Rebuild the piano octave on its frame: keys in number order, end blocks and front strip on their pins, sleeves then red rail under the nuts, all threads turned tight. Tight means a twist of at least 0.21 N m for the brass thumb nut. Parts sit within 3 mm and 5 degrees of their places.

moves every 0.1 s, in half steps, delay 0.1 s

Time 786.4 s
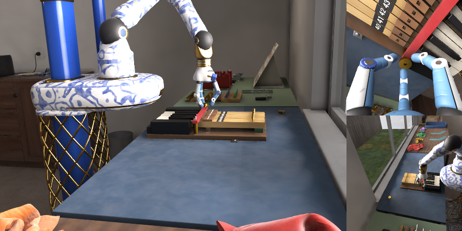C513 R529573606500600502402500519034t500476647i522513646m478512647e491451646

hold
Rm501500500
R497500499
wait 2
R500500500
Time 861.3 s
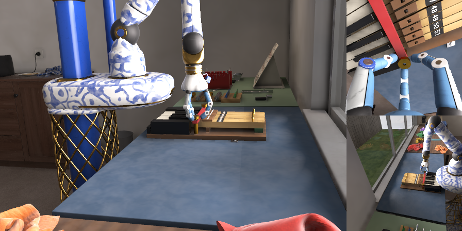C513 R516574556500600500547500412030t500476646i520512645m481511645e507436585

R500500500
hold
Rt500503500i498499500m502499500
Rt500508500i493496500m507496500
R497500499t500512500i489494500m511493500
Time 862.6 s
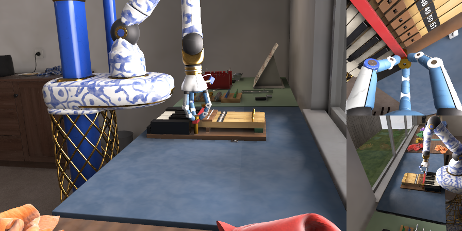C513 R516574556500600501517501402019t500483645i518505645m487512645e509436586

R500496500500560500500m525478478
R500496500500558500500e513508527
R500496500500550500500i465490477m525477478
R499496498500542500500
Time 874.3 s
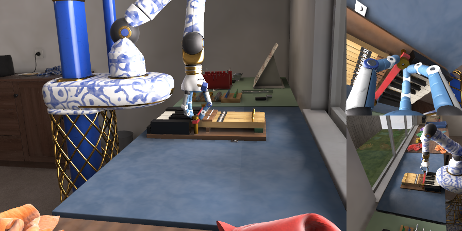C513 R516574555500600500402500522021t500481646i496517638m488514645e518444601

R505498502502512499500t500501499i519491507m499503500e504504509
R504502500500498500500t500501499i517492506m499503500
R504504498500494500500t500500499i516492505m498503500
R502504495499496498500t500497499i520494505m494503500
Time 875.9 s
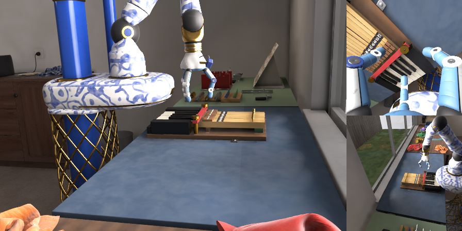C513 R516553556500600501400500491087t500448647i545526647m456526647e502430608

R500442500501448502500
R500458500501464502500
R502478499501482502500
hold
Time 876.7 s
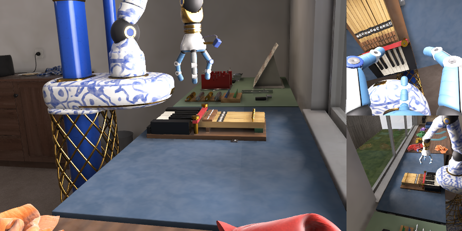C513 R516540556500600501412500453089t500448647i545526647m455526647e488423609

hold
hold
hold
hold
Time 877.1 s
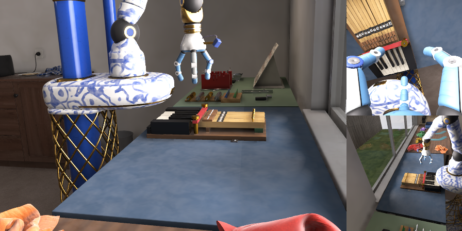C513 R516540556500600501412500453089t500448647i545526647m455526647e488423609

hold
hold
hold
hold
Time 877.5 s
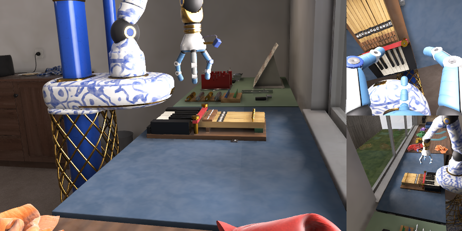C513 R516540556500600501412500453089t500448647i545526647m455526647e488423609

done
